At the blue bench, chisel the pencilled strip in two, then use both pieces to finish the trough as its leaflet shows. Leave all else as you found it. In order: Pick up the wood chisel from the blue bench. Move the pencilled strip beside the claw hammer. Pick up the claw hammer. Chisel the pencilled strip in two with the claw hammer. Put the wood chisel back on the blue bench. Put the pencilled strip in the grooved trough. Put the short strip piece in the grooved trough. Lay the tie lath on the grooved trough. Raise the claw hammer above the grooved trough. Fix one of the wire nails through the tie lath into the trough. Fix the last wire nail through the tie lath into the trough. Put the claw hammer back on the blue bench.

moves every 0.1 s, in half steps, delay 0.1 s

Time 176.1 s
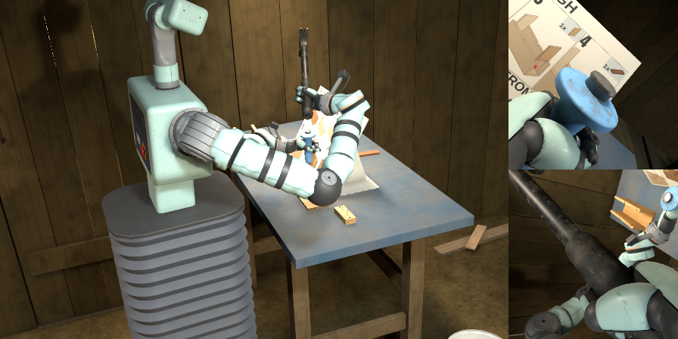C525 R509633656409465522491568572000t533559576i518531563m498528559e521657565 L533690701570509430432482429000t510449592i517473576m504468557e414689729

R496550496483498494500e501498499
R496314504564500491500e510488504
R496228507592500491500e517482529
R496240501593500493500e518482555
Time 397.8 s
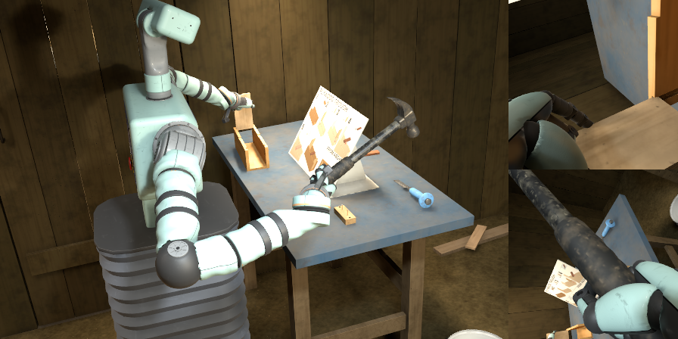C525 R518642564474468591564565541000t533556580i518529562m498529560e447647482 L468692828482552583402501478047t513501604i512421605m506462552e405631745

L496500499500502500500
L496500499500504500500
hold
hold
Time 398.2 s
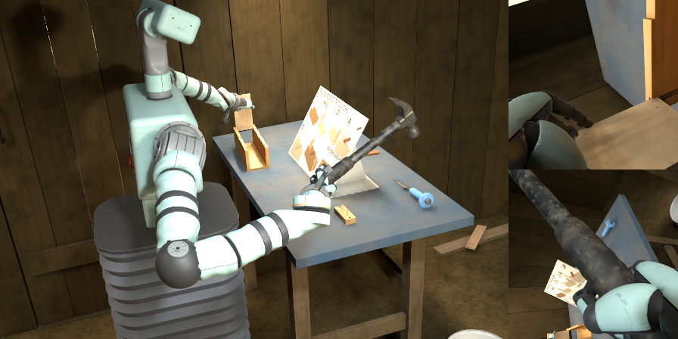C525 R518642564474468591564565541000t533556580i518529562m498529560e447647482 L467693828483552584402501480047t513501604i512421605m506462552e405631745

hold
L499516499e510512502
L499538499e513532499
L497548500e509546494
L496546499
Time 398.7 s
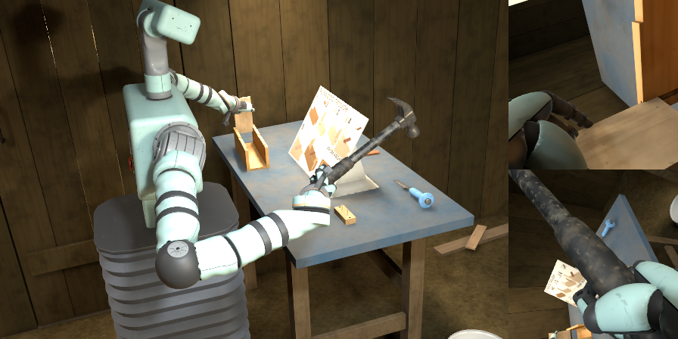C525 R518642564474468591564565541000t533556580i518529562m498529560e447647482 L468698828483552584402501480047t513501604i512421605m506462552e406635745

L496540499
L497532500
L497526497
L497518497
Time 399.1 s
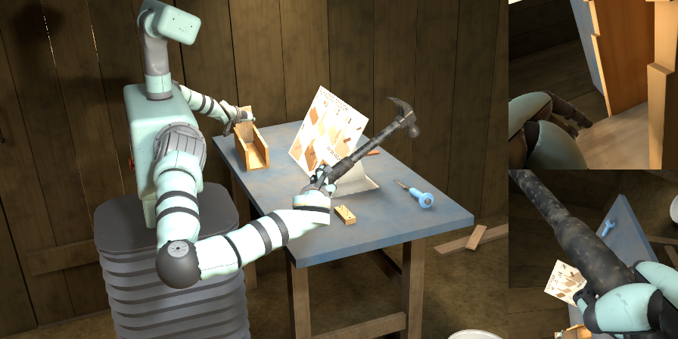C525 R518642564474468591564565541000t533556580i518529562m498529560e447647482 L467708828483552584402501480047t513501604i512421605m506462552e408644743

L497510497
hold
hold
L497498500
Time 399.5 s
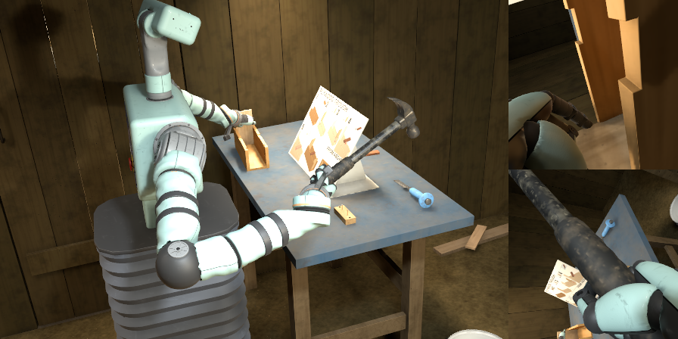C525 R518642564474468591564565541000t533556580i518529562m498529560e447647482 L467710827483552584402501480047t512500604i512421605m506462552e409647743

Lt502484501i502517501
Lt501495501i501506501
L497496497t500501500i500499500
L497496497500502500500t500501500i500499500
Lt500502500i500498500
Li500498500
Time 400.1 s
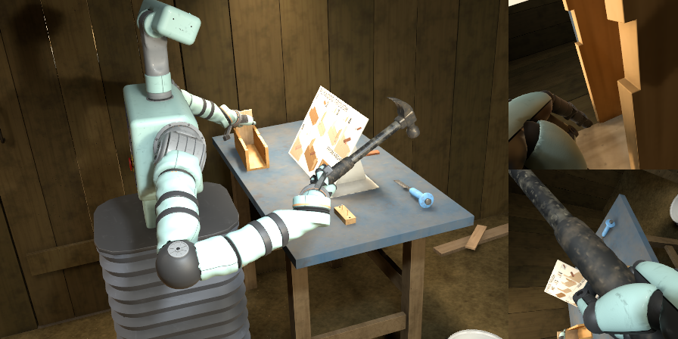C525 R518642564474468591564565541000t533556580i518529562m498529560e447647482 L467711827484552584402501480050t512502604i512418605m506462552e408647743

Lt500505500i500495500m500500502
Lt501507499i501493499m500501505
Li501495499
Lm500500505
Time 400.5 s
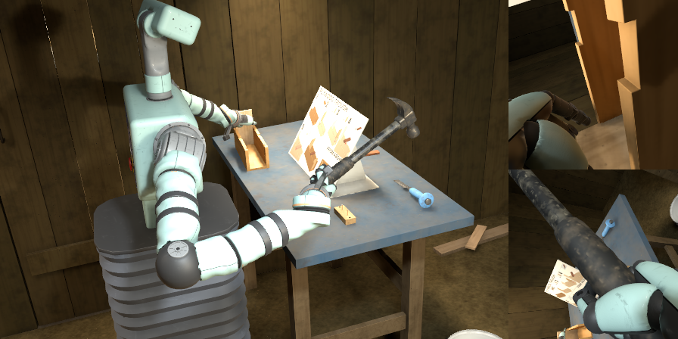C525 R518642564474468591564565541000t533556580i518529562m498529560e447647482 L467710827484552584402501480059t512509604i512412604m506463555e408647743

L499490496m500500505
L505466468
L511440439m500501503
L509420438
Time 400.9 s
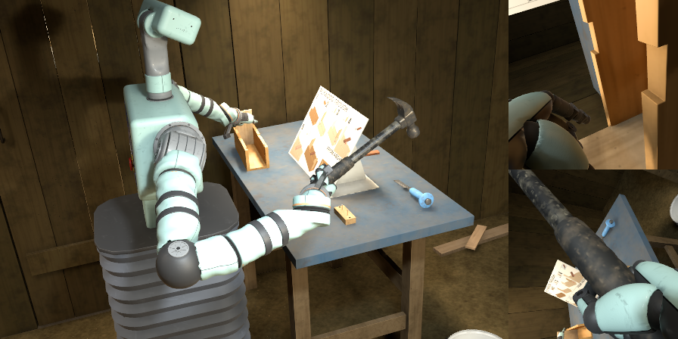C525 R518642564474468591564565541000t533556580i518529562m498529560e447647482 L469706823484552584402501481061t513510603i513411604m506463561e406643743

L508410448
L511426451499496499500
L519450445499494496500
L529484433499490493500
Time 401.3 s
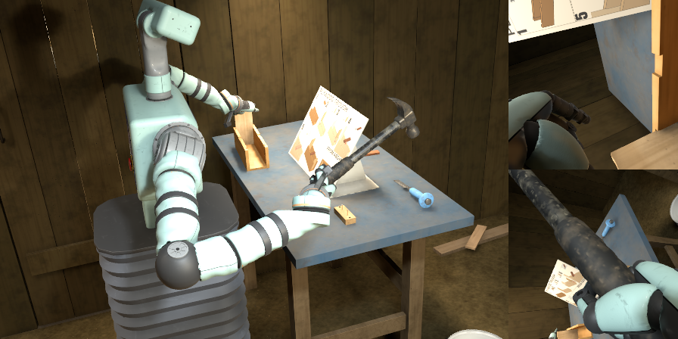C525 R518642563474468591564565541000t533556580i518529562m498529560e447647482 L471690810483552584402502479060t513510603i513411604m506464562e401625745

L538512419497488491500
L542524412494488491500
L542524412493490490500e518558499
L541524410493492490500e521560496
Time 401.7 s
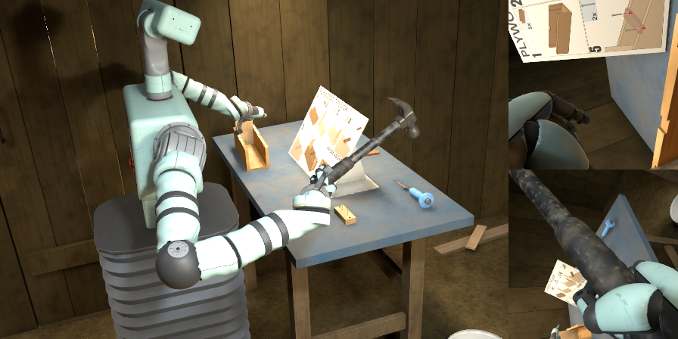C525 R518642564474468591564565541000t533556580i518529562m498529560e447647482 L480693792479556580405507471060t513510603i513411604m506464562e402630745

L541524410492492491500e523568492
L540526411490494493500e526574486
L540524411490496493500e529570483
L540524411489496491500e533568479
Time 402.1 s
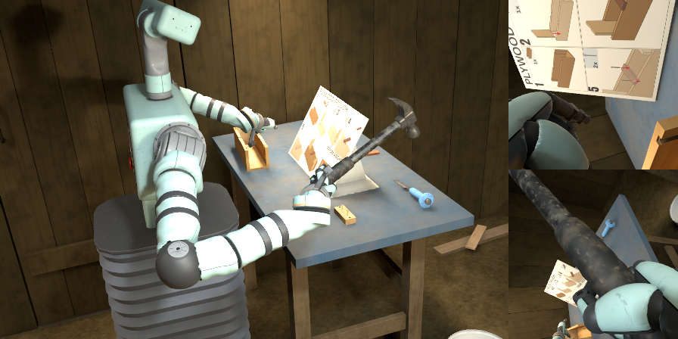C525 R518642564474468591564565541000t533556580i518529562m498529560e447647482 L489699772479563575407511465060t513510603i513411604m506464562e407645743

L540524411489498491500e534566475
L540522411487500493500e534564472
L538522410485500493500e537560469
L538524410483502494500e539556468
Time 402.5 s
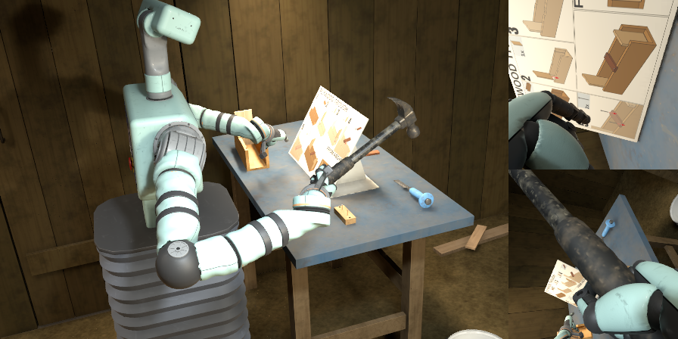C525 R518642564474468591564565541000t533556580i518529562m498529560e447647482 L499705752482571568408512463060t513510603i513411604m506464562e415659738

L538524413483502494500e540552464
L538522413483504494500e540548461
L538522413482504495500e540542461
L538524413479506495500e540536461
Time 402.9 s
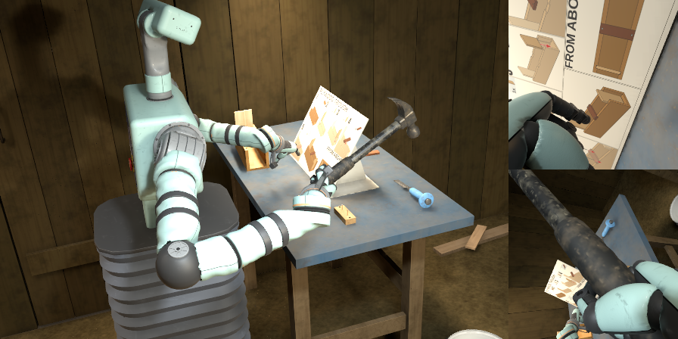C525 R518642563474468591564565541000t533556580i518529562m498529560e447647482 L508711732486579559408511463060t513510603i513411604m506464562e423671730

L538522413479508495500e539532462
L537522411477508497500e539528462
L538522413475508497500e539524462
L538520413475508497500e539518462
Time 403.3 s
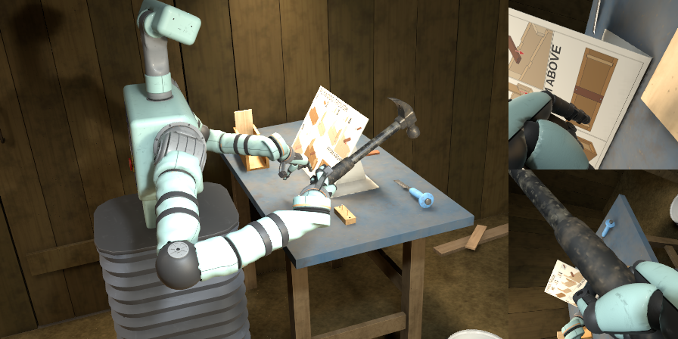C525 R518642563474468591564565541000t533556580i518529562m498529560e447647482 L517717711490588546406507466060t513510603i513411604m506464562e432679721

L538522413473510498500
L538520413473512498500
L534518420475510500500
L519510451483506500500
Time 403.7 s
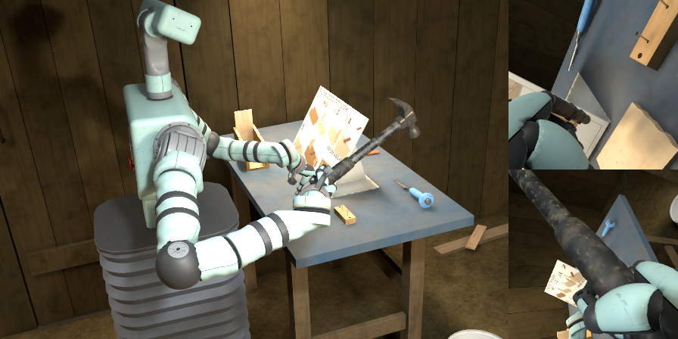C525 R518642563474468591564565541000t533556580i518529562m498529560e447647482 L526723691493596529404502472060t513510603i513411604m506464562e441683712

L504502485493504498500
hold
hold
hold
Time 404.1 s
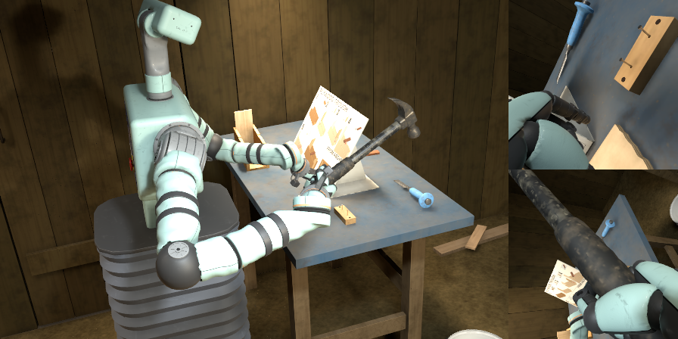C525 R518642563474468591564565541000t533556580i518529562m498529560e447647482 L527724687494597524403500474060t513510603i513411604m506464562e443683709

hold
L499498504
L497498506
hold
hold
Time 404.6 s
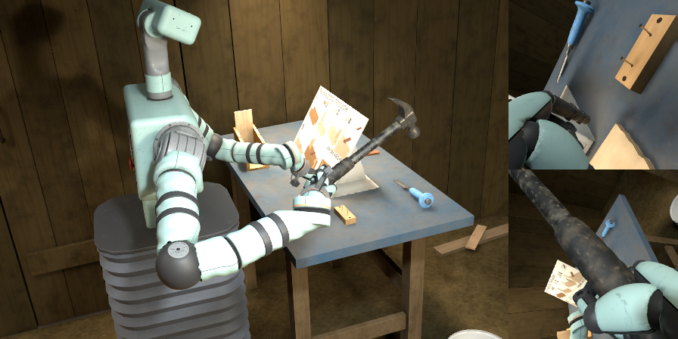C525 R518642563474468591564565541000t533556580i518529562m498529560e447647482 L527724687494597524403500474060t513510603i513411604m506464562e443683710

hold
L497514503
L497532503
L497532500e501500501
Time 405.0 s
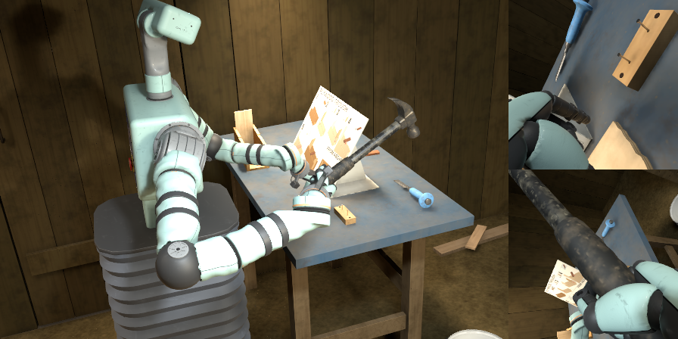C525 R518642563474468591564565541000t533556580i518529562m498529560e447647482 L527727688494597524403500474060t513510603i513411604m506464562e443683710

L497526500
L496520501
L496516501
hold
